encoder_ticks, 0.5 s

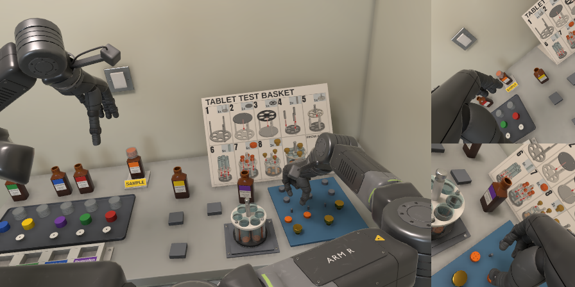R joints 91 71 -97 81 109 -50 -31, 524 -429 100, 0 1 -100, 84 54 1, 18, tips 15 23 124, 15 70 126, 6 43 74, -10 40 66, -22 40 60. L joints 112 12 -64 93 74 -112 74, 438 -13 407, 0 0 -100, -100 0 0, 96, tips 15 12 123, 21 -106 124, 4 -106 125, -13 -107 122, -28 -104 102. Torso joints 306. Base. Camera -198 -300 721, 85 8 -51, 2 -99 -11
3087,2858,950,2966,3292,1484,1697,18,15,23,124,15,70,126,6,43,74,-10,40,66,-22,40,60,3325,2181,1318,3101,2884,773,2892,96,15,12,123,21,-106,124,4,-106,125,-13,-107,122,-28,-104,102,306,0,0,2048

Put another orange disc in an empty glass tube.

3026,2803,945,2796,3435,1471,1457,18,15,23,124,15,70,126,6,43,74,-10,40,66,-21,40,59,3328,2181,1320,3100,2886,771,2892,96,15,12,123,21,-106,124,4,-106,125,-13,-107,122,-28,-104,102,304,0,0,2048
